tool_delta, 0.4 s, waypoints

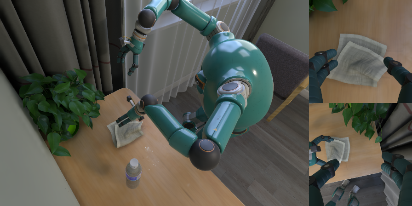R -75 588 699, -36 91 -22, -52 0 86, 80, tips 0 -49 145, 12 48 147, -12 47 147. L -47 795 544, -37 89 26, 75 13 65, 88, tips 0 53 146, 12 -52 147, -12 -52 147. Camera 892, 8 77 64, 99 -11 0

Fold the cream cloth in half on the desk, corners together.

R500500500500500500501t500501500i500501500m500501500 L484494546502500517501t500500500i500500500m500500500
